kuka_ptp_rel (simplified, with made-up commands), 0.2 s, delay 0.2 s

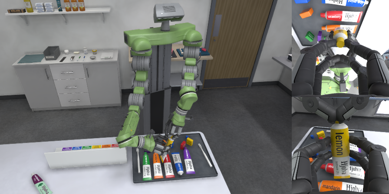R joints 34 11 63 16 123 -142 45, 556 -257 154, 21 91 -35, 98 -21 4, 31, tips 18 -24 146, 18 23 146, -18 26 146, -18 -25 145. L joints -36 54 18 47 68 -135 -101, 555 -245 221, -2 -35 -94, 97 -24 7, 12, tips 19 13 146, 18 -14 146, -18 -5 143, -18 5 143. Torso joints 772. Base. Camera 1247 -691 1005, -77 34 -55, 41 91 -1

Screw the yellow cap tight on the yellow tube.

R: PTP_REL {A1 0.00, A2 0.76, A3 -0.41, A4 -0.73, A5 0.54, A6 -0.81, A7 0.05}
R: GRIP(16.4)
L: PTP_REL {A1 0.09, A2 -0.89, A3 -0.87, A4 2.91, A5 1.45, A6 -1.75, A7 -15.28}
L: GRIP(0.3)
